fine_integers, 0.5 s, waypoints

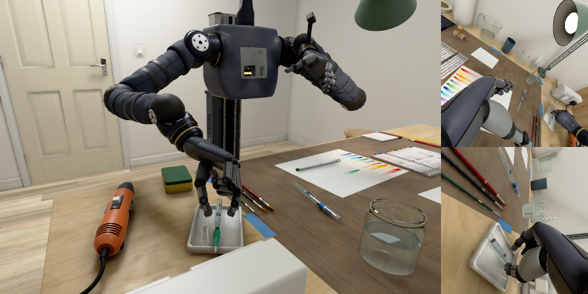R 613 -419 790, 54 -28 -80, 52 86 5, 15, tips 15 26 125, 15 67 126, 7 45 72, -10 41 65, -21 39 59. L 427 -34 1009, 29 -86 -42, -87 -42 26, 96, tips 15 12 123, 21 -106 124, 4 -106 125, -13 -107 122, -28 -104 102. Camera 975 -616 1043, -83 46 -31, 48 88 0
61267,-41945,78971,6901,24040,-1674,1467,1479,2637,12454,1535,6743,12581,658,4465,7238,-979,4150,6474,-2128,3889,5947,42712,-3411,100873,19128,-9865,9919,9600,1502,1195,12310,2112,-10563,12425,398,-10616,12531,-1257,-10690,12154,-2816,-10435,10223

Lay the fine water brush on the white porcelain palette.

57195,-40608,87153,6899,24031,-1664,1404,1449,2607,12452,1553,6759,12581,658,4361,7363,-979,4053,6531,-2122,3879,5985,42698,-3384,100889,19128,-9860,9924,9600,1502,1195,12310,2112,-10563,12425,398,-10616,12531,-1257,-10690,12154,-2816,-10435,10223
